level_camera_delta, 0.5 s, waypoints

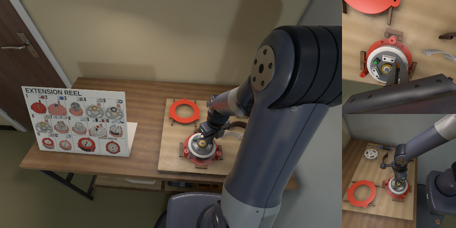R 169 632 365, 0 100 0, 90 0 43, 8. Base. Camera 1511, 0 78 62, 100 0 0

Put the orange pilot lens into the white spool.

R501500500500500500515 B500500500
